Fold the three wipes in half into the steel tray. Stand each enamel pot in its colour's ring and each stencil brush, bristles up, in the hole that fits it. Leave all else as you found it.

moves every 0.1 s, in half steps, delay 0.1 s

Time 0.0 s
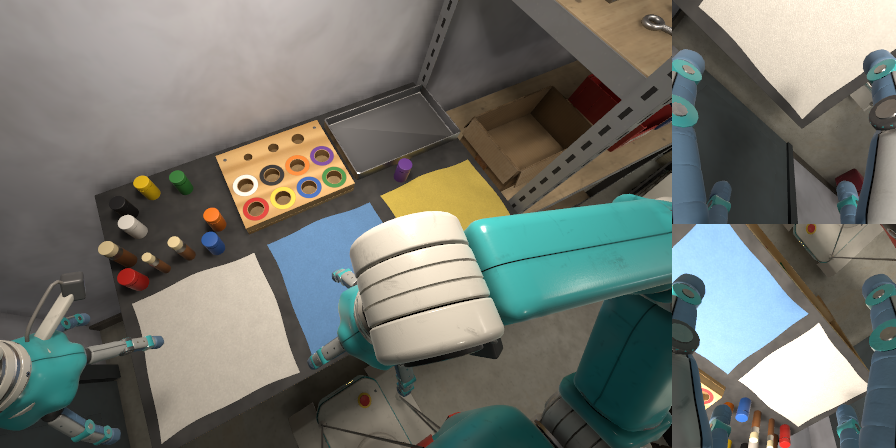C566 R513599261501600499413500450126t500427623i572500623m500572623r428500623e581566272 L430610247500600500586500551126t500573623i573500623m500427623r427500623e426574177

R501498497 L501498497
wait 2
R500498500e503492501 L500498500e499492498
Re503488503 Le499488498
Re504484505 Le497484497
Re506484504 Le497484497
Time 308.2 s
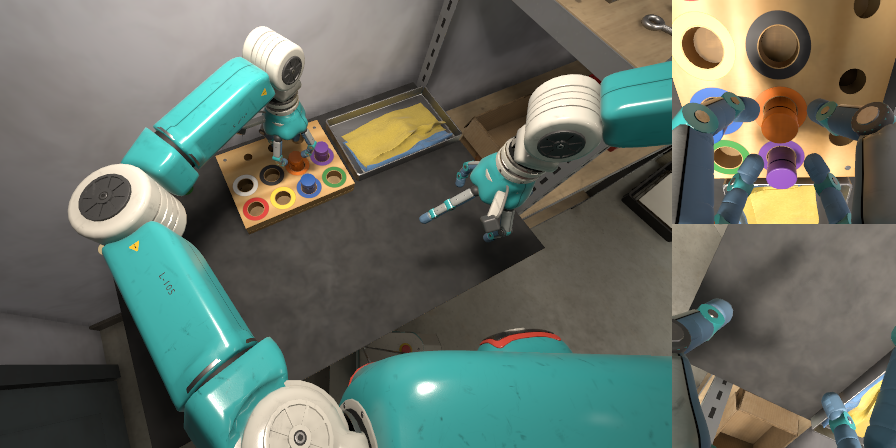C566 R563620312500600500472500596092t500447623i596500608m500552623r404500609e619528286 L475636353500600501405500532048t500531624i531500623m500469623r469500623e439589290

L433490487498502501500
L430496485
L428498484
L425500483500502500500
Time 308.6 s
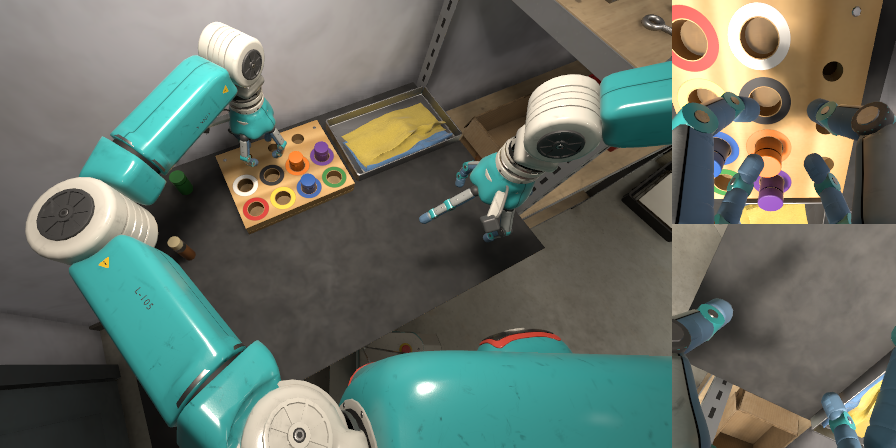C566 R563620312500600500472500596092t500447623i596500608m500552623r404500609e619528286 L460636350500600500406500533048t500531624i531500623m500469623r469500623e433587284

L426498485
L426498485
L426498485
L428498484501502502500
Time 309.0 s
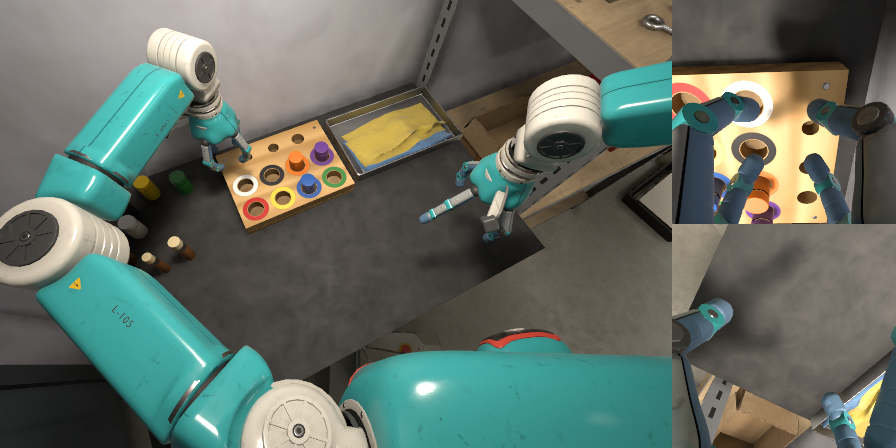C566 R563620312500600500472500596092t500447623i596500608m500552623r404500609e619528286 L444636347500600500406501534048t500531624i531500623m500469623r469500623e427586277

L428498484
L428498484500502500500
L432500485
L442508488
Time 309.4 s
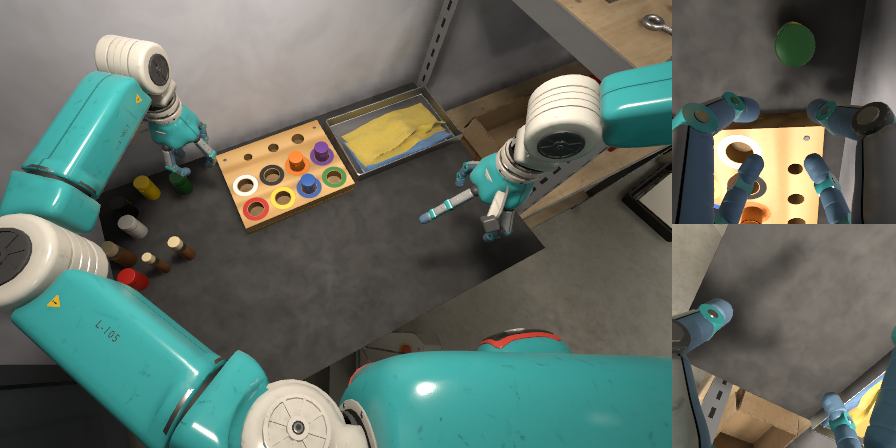C566 R563620312500600500472500596092t500447623i596500608m500552623r404500609e619528286 L428636344500600500407501536048t500531624i531500623m500469623r469500623e424584272

L449516489
L462516491
L476512492501502502500
L488506496
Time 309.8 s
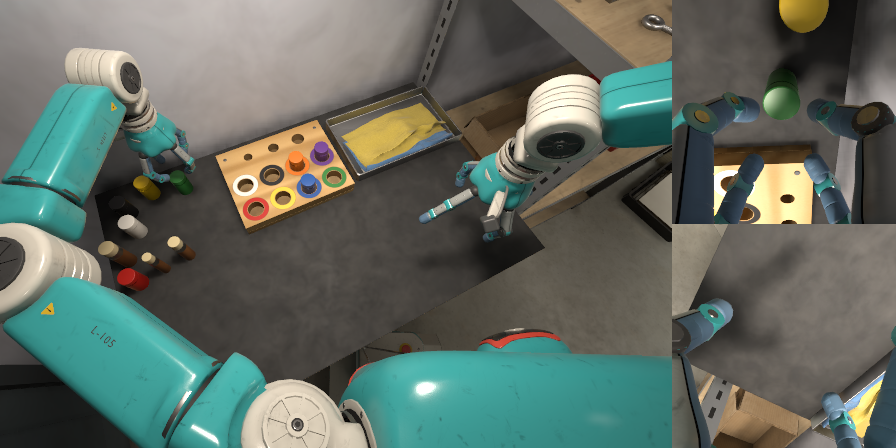C566 R563620312500600500472500596092t500447623i596500608m500552623r404500609e619528286 L420640342500600500407500536048t500531624i531500623m500469623r469500623e423585270

L497500499500500500500
hold
hold
L499502498
L499508496
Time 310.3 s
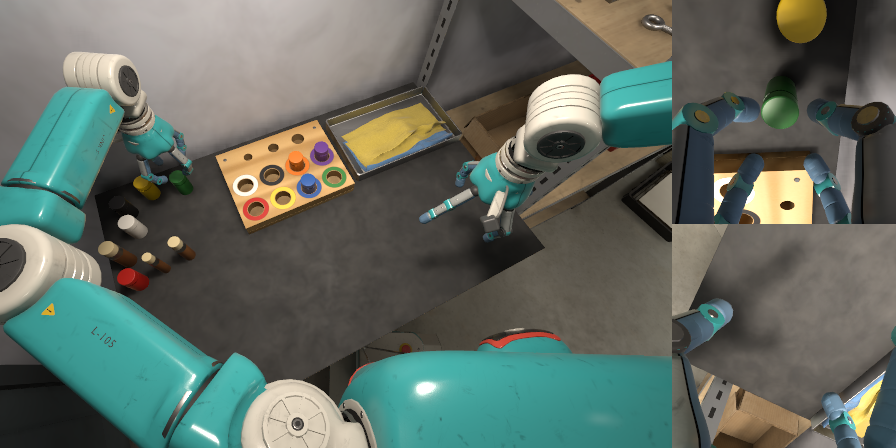C566 R563620312500600500472500596092t500447623i596500608m500552623r404500609e619528286 L419640342500600499407500536048t500531624i531500623m500469623r469500623e423586270

L500514494
L500518494
L500524494
L501528497502500499500
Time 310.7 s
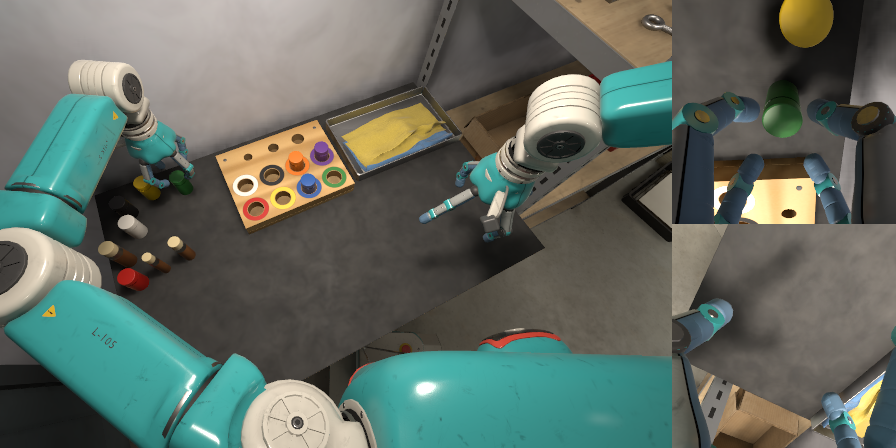C566 R563620312500600500472500596092t500447623i596500608m500552623r404500609e619528286 L419644341500600499407500536048t500531624i531500623m500469623r469500623e422587269

L500526500
L499520498
L501516497
L501510497
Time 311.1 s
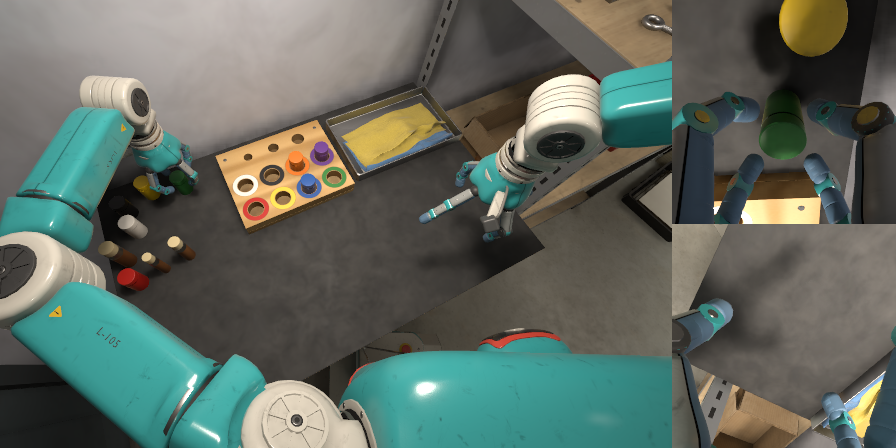C566 R563620312500600500472500596092t500447623i596500608m500552623r404500609e619528286 L419650341500600500407500536048t500531624i531500623m500469623r469500623e423589269

L500504500
hold
hold
hold
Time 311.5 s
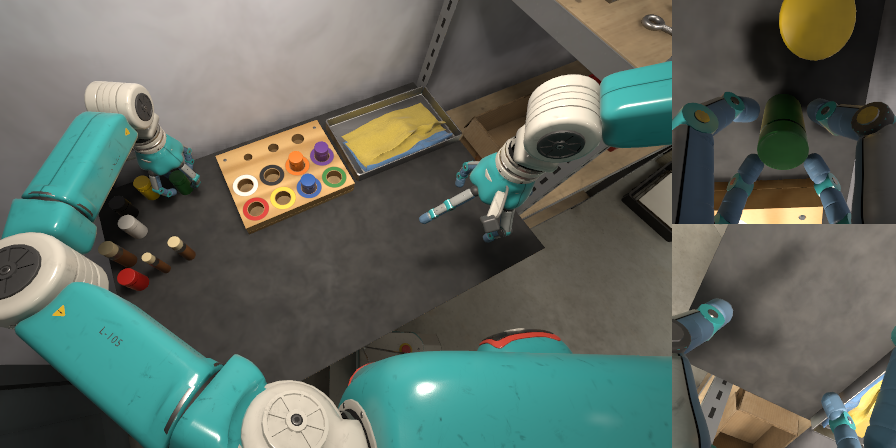C566 R563620312500600500472500596092t500447623i596500608m500552623r404500609e619528286 L419651341500600500407500536048t500531624i531500623m500469623r469500623e423590270

Lt500494500i494500500m500505500r506500500
hold
Lt500494500
Lt500494500i494500500m500505500r506500500
Lt500494500i494500500m500505500r506500500
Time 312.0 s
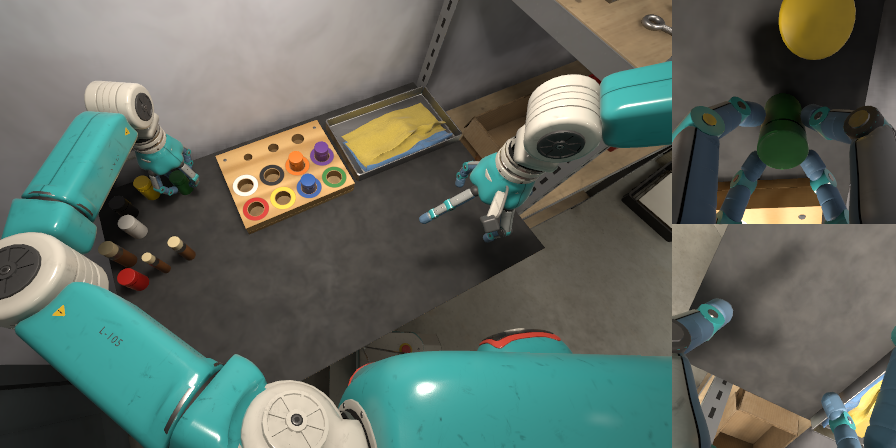C566 R563620312500600500472500596092t500447623i596500608m500552623r404500609e619528286 L419651341500600500407500536036t500524624i525500623m500474623r475500623e423590270

Lt500494500i494500500m500505500r506500500
Lt500499499i499500499m500505500r506500499
Li500500499m500501500r506500499
Lt500496499i496500499m500502499r503500499
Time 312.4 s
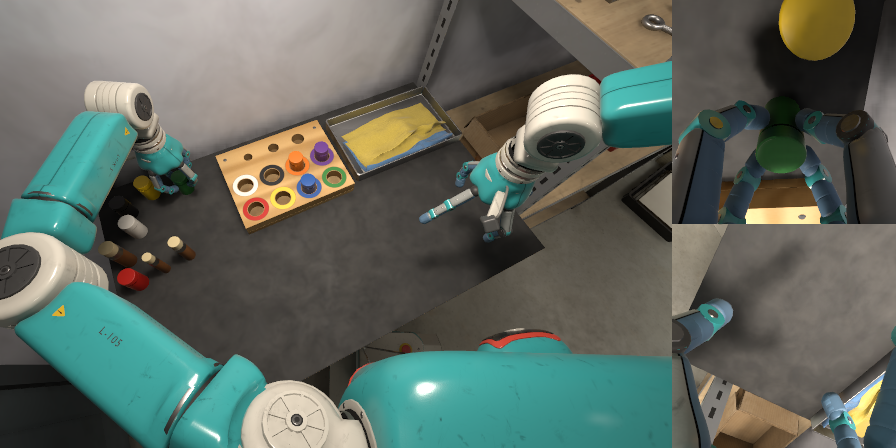C566 R563620312500600500472500596092t500447623i596500608m500552623r404500609e619528286 L419651341500600500407500536030t500521623i524500624m500478624r480500623e423590270

Lt500492497i489500496m500507497r506500497
Lt500491497i487500496m500510496r510500496
Lm500510496r510500495
Lm500510496
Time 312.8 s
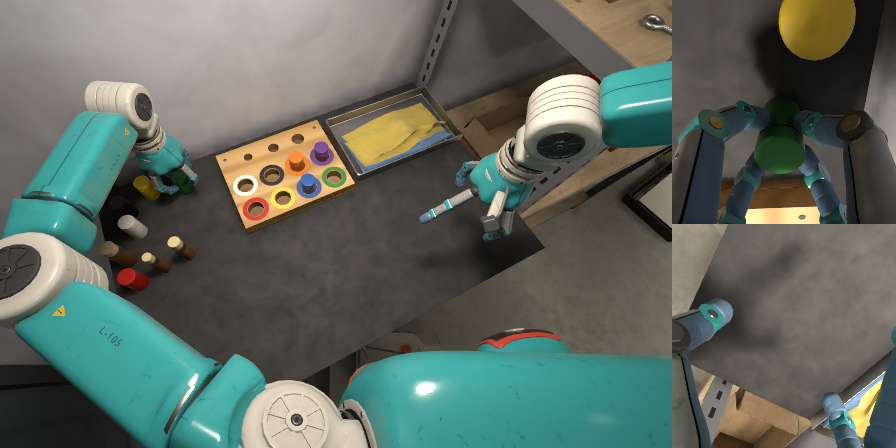C566 R563620312500600500472500596092t500447623i596500608m500552623r404500609e619528286 L419651341500600500407500536027t500519623i522500624m500478623r482500623e423590270

Li488500495r509500496
hold
hold
L499486498
L499474498
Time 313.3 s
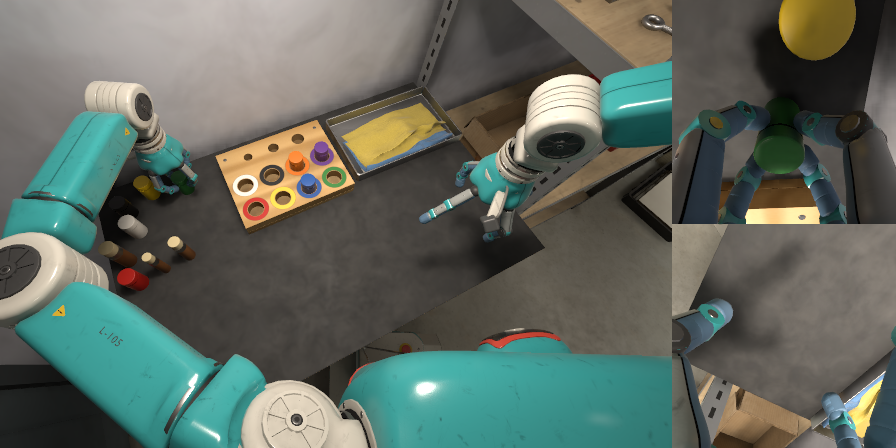C566 R563620312500600500472500596092t500447623i596500608m500552623r404500609e619528286 L419651341500600500407500536027t500519623i522500624m500478623r482500623e423590269

L499460498
L501450497
L506440498
L513438500t500492497i487499495m500511496r509499496
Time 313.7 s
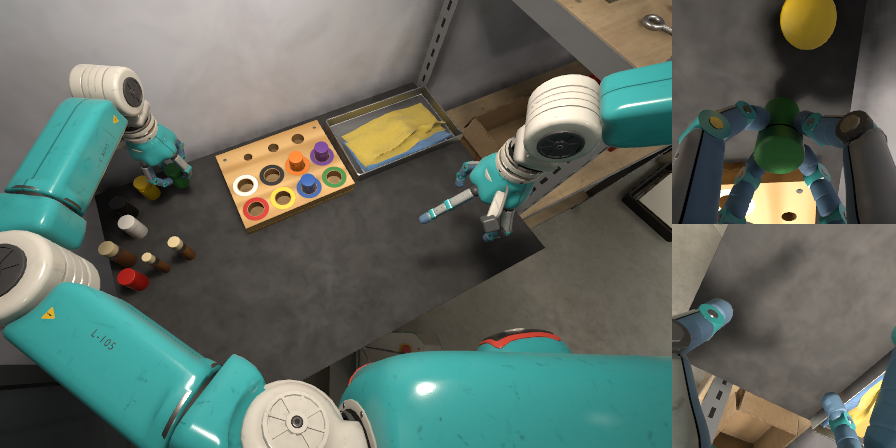C566 R563620312500600500472500596092t500447623i596500608m500552623r404500609e619528286 L419641341500600500407500536027t500519623i522500624m500478623r482500623e422585269

L528444500500498500500t500491496i486499494m499512495r510499495
L543456501i484499493m499513495r512499495
L550474503t500490496i484499493r512499495
L553490504i484499493r512499495
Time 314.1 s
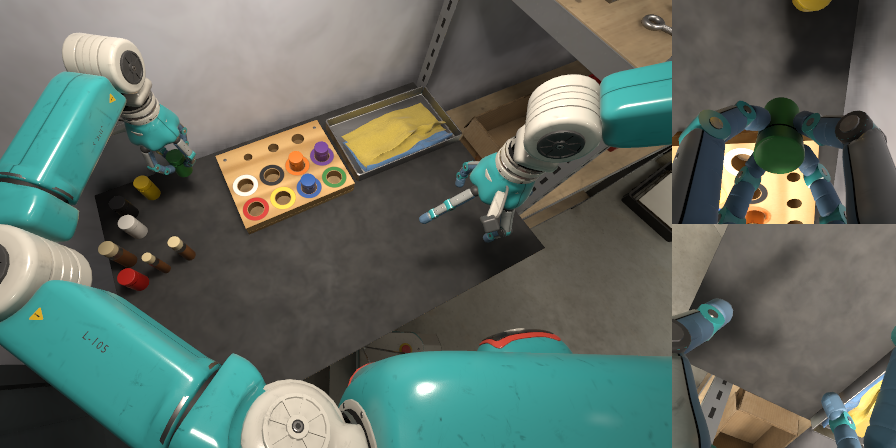C566 R563620312500600500472500596092t500447623i596500608m500552623r404500609e619528286 L428632342500600500406500535026t500518623i522500623m500478623r482500623e423582270

L556498502i484498493r512498495
L560498501500498500500i484498493r512498495
L565496501t500493497i488498495m499510496r508498497
L565496503i488498495m499510496r508498496
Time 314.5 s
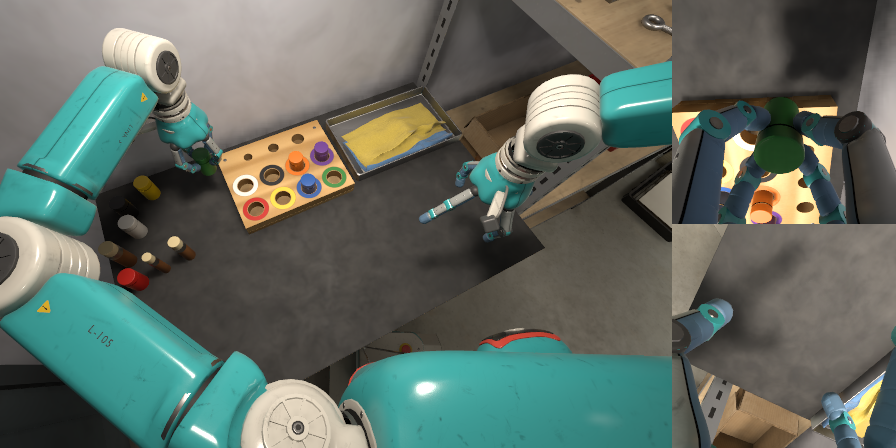C566 R563620312500600500472500596092t500447623i596500608m500552623r404500609e619528286 L441632343500600500406500534026t500518623i522500623m500478623r482500623e424583272

L568498505i488498495m499510496r508498496
L570498504i488498495m499510496r508498496
L572496503i488498495m499510496r508498497
L574496504500498500500i488498495m499510496r508498497
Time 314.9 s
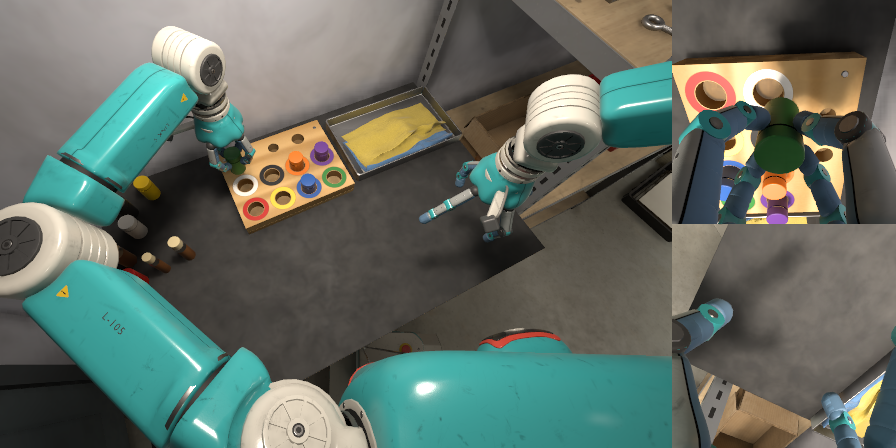C566 R563620312500600500472500596092t500447623i596500608m500552623r404500609e619528286 L456632344500600500406500534027t500518623i522500623m500478623r482500623e428585278

L574498504i488498495m499510496r508498497
L572498503i488498495m499510496r509498496
L570498504i488498495m499510496r509498496
L570496504i488498495m499510496r509498496
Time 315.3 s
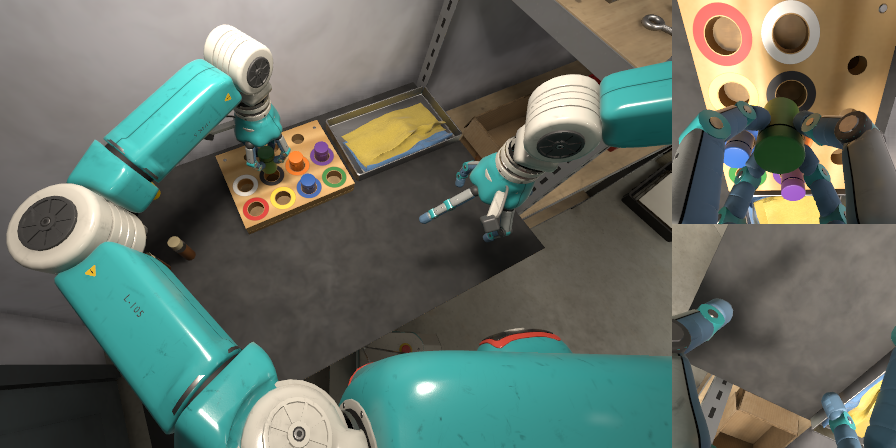C566 R563620312500600500472500596092t500447623i596500608m500552623r404500609e619528286 L472632345500600500406499533027t500518623i522500623m500478623r482500623e433587285

L569496502499498498500i488498495m499510496r509498497
L567498503i488498495m499510496r509498497
L563498504i488497495m499510496r509497497
L559498504i488497495m499510496r509497496
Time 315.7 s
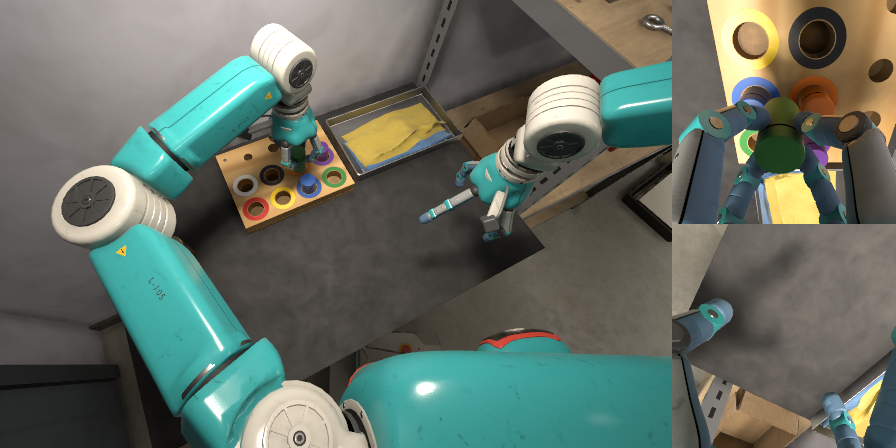C566 R563620312500600500472500596092t500447623i596500608m500552623r404500609e619528286 L487632346500600500405500533027t500518623i522500623m500478623r482500623e441588292

L556502502i488497495m499510496r509497496
L552508502500498500500i488497495m499511496r509497496
L543520501i488497495m499511496r509497496
L534530500i488497495m499511496r509497496
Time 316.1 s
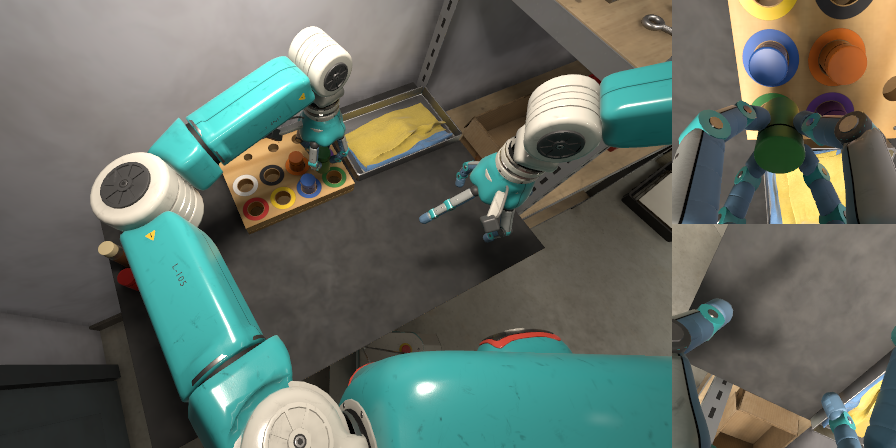C566 R563620312500600500472500596092t500447623i596500608m500552623r404500609e619528286 L498635347500600500405500532027t500518623i522500623m500478623r482500623e447591297

L525530499i488497495m499511496r509497496
L517520500i488497495m499511496r509497496
L508508499i488497495m499511496r509497496
Li488497495m499511496r509497496
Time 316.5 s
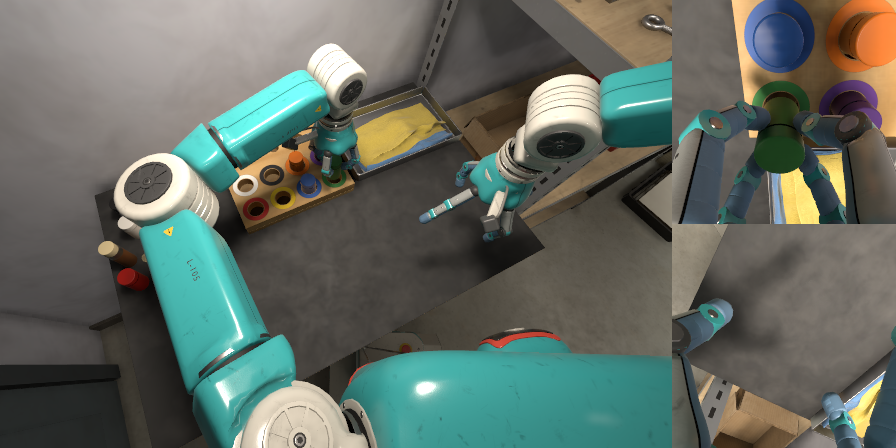C566 R563620312500600500472500596092t500447623i596500608m500552623r404500609e619528286 L502640347500600500405500532027t500518623i522500623m500478623r482500623e450593298

Li488497495m499511496r509497496
Li488497495m499511496r509497496
Li488497495m498511496r509497496
L500500500i488497495m498511496r509497496
L500504500i488497495m498511496r509497496
L499506498i488497495m498511496r509497496
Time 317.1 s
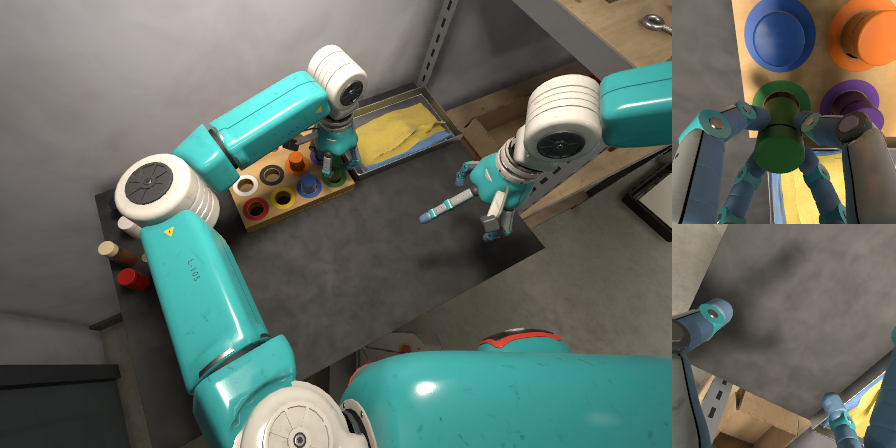C566 R563620312500600500472500596092t500447623i596500608m500552623r404500609e619528286 L502641347500600500405500532027t500518623i522500623m500478623r482500623e450594298

L499506498i488497495m498511496r509497496
L499504498i488497495m498511496r509497496
L501504497i488497495m498511496r509497496
L502502499i488497495m498511496r509497496
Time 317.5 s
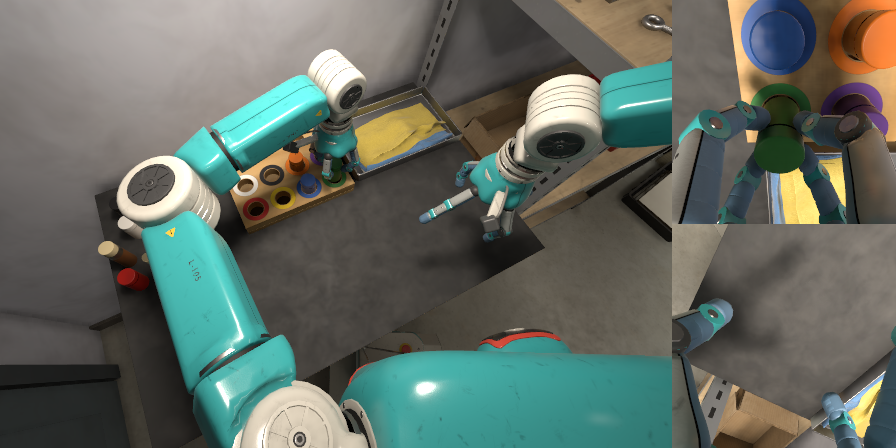C566 R563620312500600500472500596092t500447623i596500608m500552623r404500609e619528286 L502643347500600500405500532027t500518623i522500623m500478623r482500623e450595298

L500500500i488497495m498511496r509497496
L499500498i488497495m498511496r509497496
L499502498i488497495m498511496r509497496
L499504498i488497495m498511496r509497496
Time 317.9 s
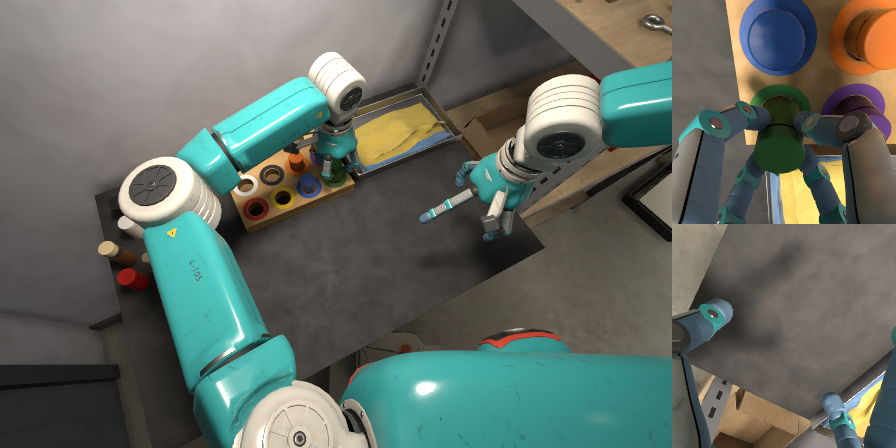C566 R563620312500600500472500596092t500447623i596500608m500552623r404500609e619528286 L502644347500600500405500532027t500518623i522500623m500478623r482500623e450595298

L499506498i488497495m498511496r509497496
L501506497i488497495m498511496r509497496
L501508497i488497495m498511496r509497496
L499508498i488497495m498511496r509497496
